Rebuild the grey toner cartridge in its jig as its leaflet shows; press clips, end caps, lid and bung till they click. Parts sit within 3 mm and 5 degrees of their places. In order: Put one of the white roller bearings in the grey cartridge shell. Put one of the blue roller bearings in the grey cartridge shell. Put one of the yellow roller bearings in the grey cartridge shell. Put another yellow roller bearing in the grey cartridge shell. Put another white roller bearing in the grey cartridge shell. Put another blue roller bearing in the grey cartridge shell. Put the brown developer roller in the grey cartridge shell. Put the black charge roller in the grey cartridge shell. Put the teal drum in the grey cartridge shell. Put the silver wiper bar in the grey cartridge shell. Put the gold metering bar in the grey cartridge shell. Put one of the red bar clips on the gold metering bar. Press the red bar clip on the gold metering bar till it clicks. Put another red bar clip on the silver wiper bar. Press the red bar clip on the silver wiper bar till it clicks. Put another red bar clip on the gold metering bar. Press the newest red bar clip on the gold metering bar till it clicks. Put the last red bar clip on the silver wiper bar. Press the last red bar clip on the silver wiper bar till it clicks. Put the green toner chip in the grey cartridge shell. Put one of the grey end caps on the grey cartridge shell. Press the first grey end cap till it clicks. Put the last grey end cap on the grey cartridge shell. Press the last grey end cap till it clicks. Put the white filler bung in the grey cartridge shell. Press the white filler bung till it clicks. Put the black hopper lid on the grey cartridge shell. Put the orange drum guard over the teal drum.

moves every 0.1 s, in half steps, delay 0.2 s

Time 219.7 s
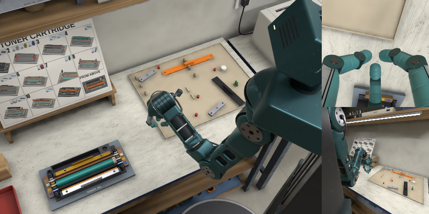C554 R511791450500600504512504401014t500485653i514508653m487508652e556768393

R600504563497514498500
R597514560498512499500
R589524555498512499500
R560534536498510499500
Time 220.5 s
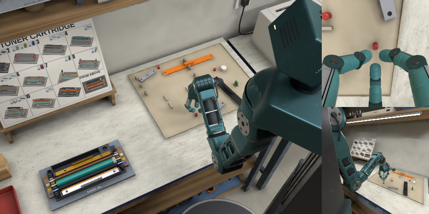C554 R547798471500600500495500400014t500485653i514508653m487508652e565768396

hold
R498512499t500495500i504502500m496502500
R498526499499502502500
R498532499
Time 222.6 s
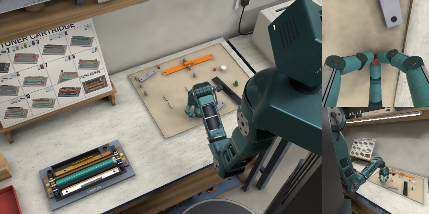C554 R547808471500600500494500400007t500489652i510506652m489506652e566769393

Rt500510495i486492492m514492492
Rt500509495i488493492m513493492
R500498500t500508496i489494494m511494494
R500486500i490494494m510494494
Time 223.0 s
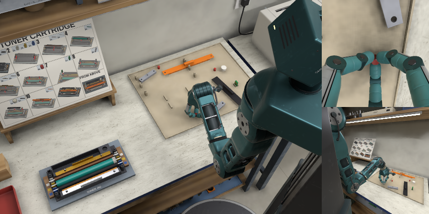C554 R547808471500600500494500400006t500489652i509505651m489506652e566769393

R500468500t500508496i491495495
R496436502500498500500t500507496
R490408503500496500500m510494494
R480388503500494500500
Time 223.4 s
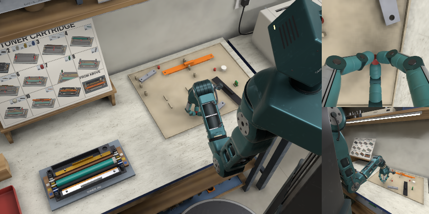C554 R547803471500600500494500400007t500489652i510506651m489506652e566769394

R468380504500494500500t500509496i489494494m511493494
R454380502498492499500t500510495i488493493m513492492
R443384501500492500500t500511495i487493492
R433392511508492503500t500510495
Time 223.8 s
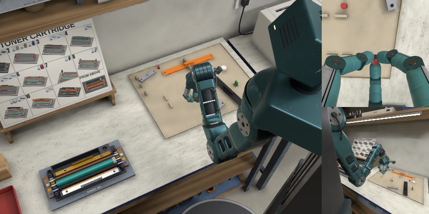C554 R542779471500600501498501400007t500489652i510506651m489506652e561766405

R424400519516490505500i488493493m512493492
R415408518519490504500t500509496i489494494m512493493
R407416509519490504500t500508496m511493494
R396426496516492505500
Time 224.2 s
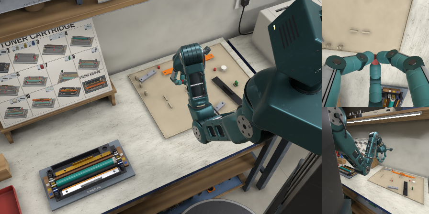C554 R527756475498600509505510401006t500489652i510506651m489506651e549757420

R391436483512492504500i490494494m510494494
R389450466506492505500t500507496i491495495
R389462452502492504500m509494494
R390474440500492503500m509494495
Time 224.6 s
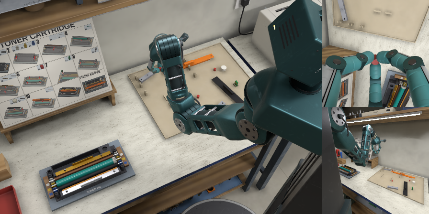C554 R505741474495598520511520403007t500489652i510506652m489506652e533748423

R393484433499492502500t500509496i490494494m511493494
R398494426494492501500t500511495i487493492m514492492
R400500420492494501500i486493492
R406506415492494501500t500510495
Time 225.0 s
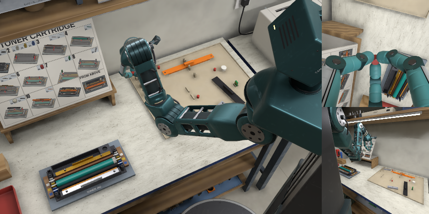C554 R481736461492598519516520403007t500489652i510506652m489506652e518741416

R410508410493494500500t500509495i488494493m512493493
R414506408491496499500t500508496i490495494m511493494
R417508403490498497500t500507496i491495495m510494494
R425510399489500495500
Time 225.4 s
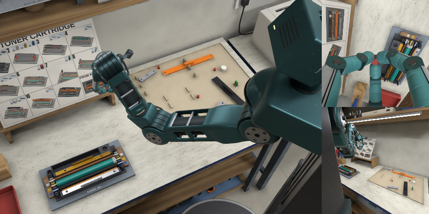C554 R463737446492599514520515403006t500489652i510505651m489506651e507736406

R429510394487500493500i491495495
R430508395489502492500t500508496i490495494m511493494
R426508397489504492500t500510495i488494493m512492493
R421506408494502495500i487493493m513492492
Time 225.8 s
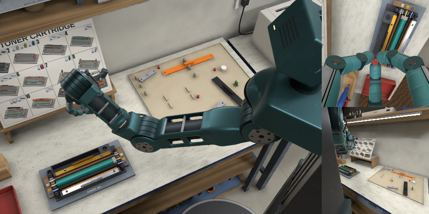C554 R446739424496600505521506402007t500488652i510506652m489506651e499729394

R417506420i488493493
R434512445499498502500
R457516467i488494493
R479512488
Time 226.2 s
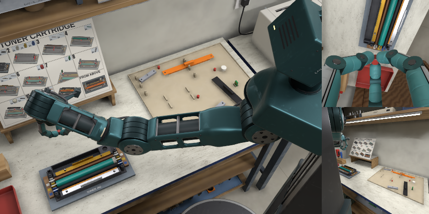C554 R427741403501600501520501402006t500489652i509505651m489506651e490714384

hold
Rm512492493
hold
hold
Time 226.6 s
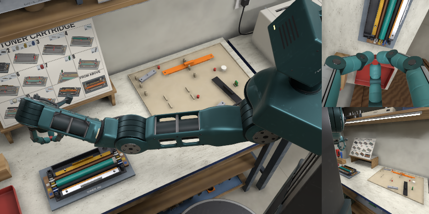C554 R423743400500600500520500402006t500489652i509505651m489506651e488708381

hold
R499500502
hold
hold
Rt500509496i489494494m512492493
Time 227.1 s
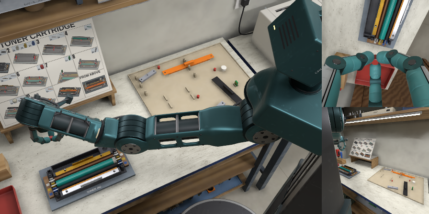C554 R423744400500600500520500402006t500489652i509505651m489506651e488709381

hold
hold
R500502500i490495494m511493494
R500510500t500508496i490495495m510494494e500510500
R500522500t500507496i491496495m509494495e500522500
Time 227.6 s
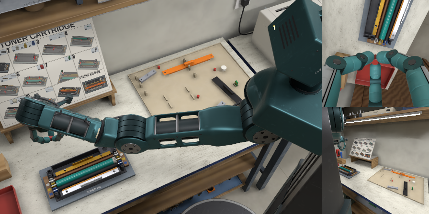C554 R423744400500600500520500402006t500489652i510506652m489506651e488708381

R500532500t500506497i492496496m508494495e500534500
R499540502i492496496m508495496e500542500
R500550500i492496496m508494495e500548500
R500558500i491496495m509494495e503552500
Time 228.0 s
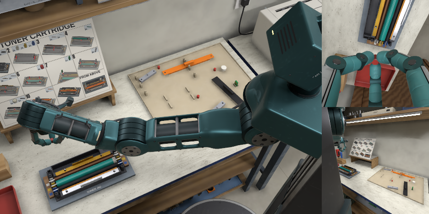C554 R423748400500600500520500402007t500489652i510506652m489506652e488713381

R500552500e503550500
R500546500e500548500
R500544500i492496496m508494495e500546500
R500544500e500546500
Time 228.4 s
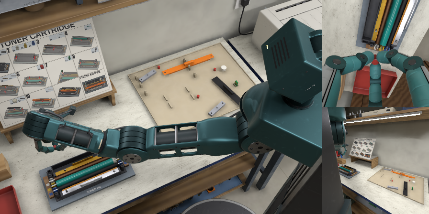C554 R423759400500600500520500402007t500488652i510506652m489506652e489723381

R500544500e500546500
R500546500e500546500
R500546500e500546500
R500546500e500548500
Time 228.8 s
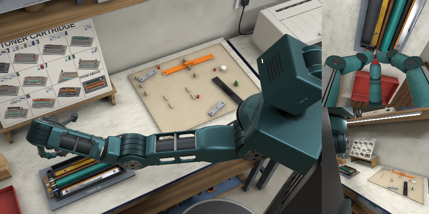C554 R423769400500600500520500402007t500488652i510506652m489506652e489733381

R500542500e500546500
R502546501e500546500
R500542500e500544500
R500544500e500544500
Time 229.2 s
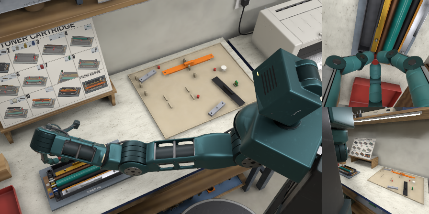C554 R423779400500600500520500402007t500488652i510506652m489506652e489743381

R500544500e500544500
R500542500e500544500
R500532500e498538499
R500520500e500526500
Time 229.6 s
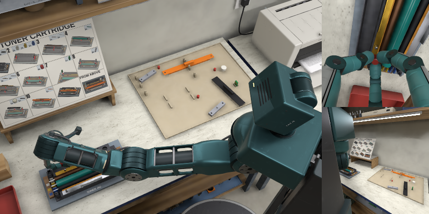C554 R423789400500600500520500402007t500488652i510506652m489506652e489753381

hold
hold
hold
hold
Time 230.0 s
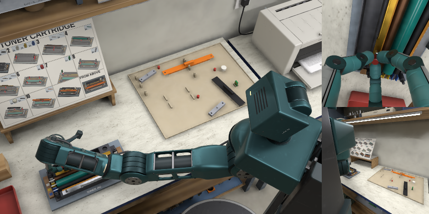C554 R423793400500600500520500402007t500488652i510506652m489506652e488758381

hold
R502506501
R503512500
R503514500
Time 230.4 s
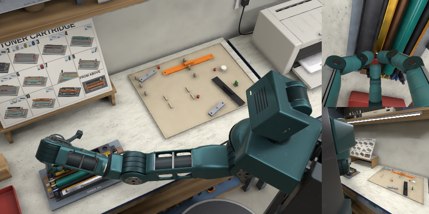C554 R423793400500600500520500402007t500488652i510506652m489506652e488758381

R501512498
R500510500
R500510500
hold
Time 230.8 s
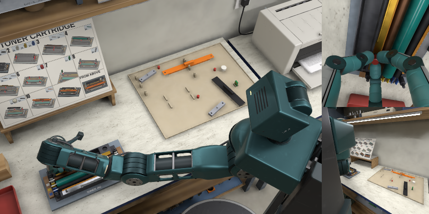C554 R423796400500600500520500402007t500488652i510506652m489506652e489760381

hold
hold
Rt500503499i496498498m504497498
Rt500499500i499500500m501500500
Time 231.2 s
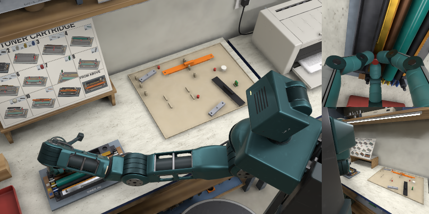C554 R423797400500600500520500402007t500488652i510506652m489506652e489761381

Ri501500500m499500500
Rt500499500i501501500m499501500
Rt500498500i502501500m498501500
Ri502501500
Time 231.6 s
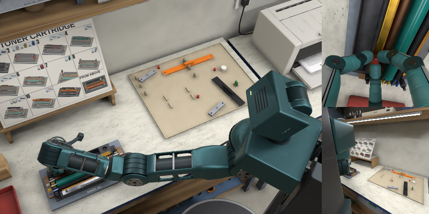C554 R423797400500600500520500402009t500487652i511506652m488507652e489761381

hold
Rt500498500i502501500
Ri502501500
Rm499500500
Rt500499500
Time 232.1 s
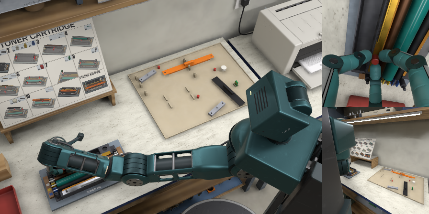C554 R423797400500600500520500402015t500484652i513508652m486508652e489761381

hold
hold
R500498500
R500494500
R500488500
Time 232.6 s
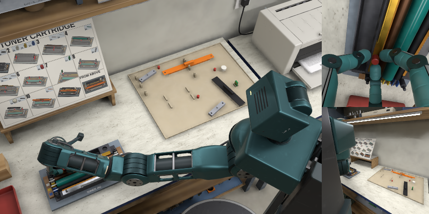C554 R423797400500600500520500402017t500483652i514508652m486508652e489761381

R500482500
R500480500
R500484500
hold
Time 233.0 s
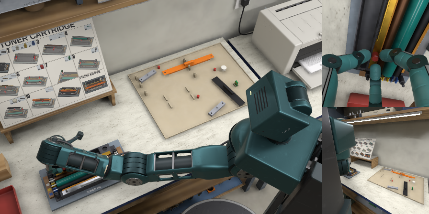C554 R423794400500600500520500402017t500483652i514508652m485508652e489759381

hold
hold
Rt500505500i496498500m504498500
hold
Rt500505500i496498500m504498500
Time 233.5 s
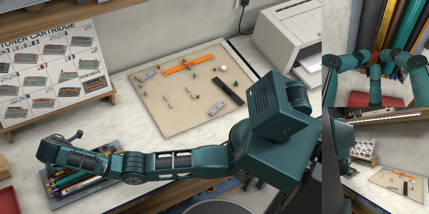C554 R423793400500600500520500402017t500483652i514508652m486508652e488758381

Rt500505500i496498500m504498500
Rt500505500i496498500m504498500
Rt500505500i496497500m504498500
Rt500505500i495497500m504497500
